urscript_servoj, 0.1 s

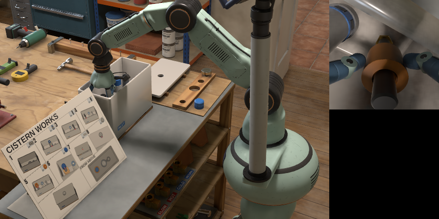R joints -9 39 79 0 56 -80, 585 94 140, 2 1 -100, 2 100 1, 54, tips 0 -34 146, 29 17 146, -32 18 147. Torso joints 316. Base. Camera -378 1398 1162, 39 -74 -55, -88 -47 -1
servoj([-0.1548, 0.6848, 1.3834, -0.0047, 0.9753, -1.3950])
rq_move(159)
set_thumb([0.000, -0.034, 0.146])
set_index([0.029, 0.017, 0.146])
set_middle([-0.032, 0.018, 0.147])
set_torso([0.316])
set_base([0.000, 0.000, 0.0000])

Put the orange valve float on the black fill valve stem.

rq_move(149)
set_thumb([0.000, -0.037, 0.146])
set_index([0.031, 0.018, 0.146])
set_middle([-0.033, 0.019, 0.147])
